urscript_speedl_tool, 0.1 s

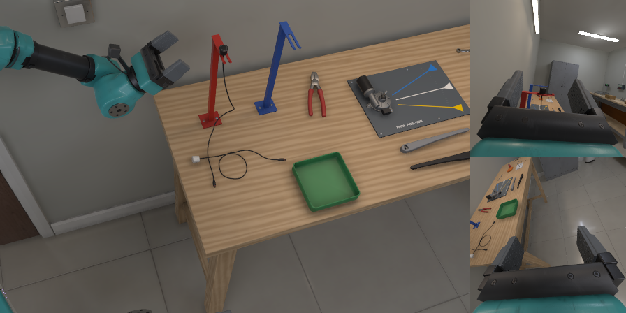R 81 1055 211, 85 37 38, 36 14 -92, 94. L -62 881 805, 76 -59 28, 34 -1 -94, 80. Camera 1267, 7 85 52, 100 -8 0

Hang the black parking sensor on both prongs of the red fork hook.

speedl(in_tool([0.000, 0.000, 0.000, 0.00, 0.00, 0.00]), a=5) # right
rq_move(0) # right
speedl(in_tool([0.000, 0.000, 0.000, 0.00, 0.00, 0.00]), a=5) # left
rq_move(39) # left
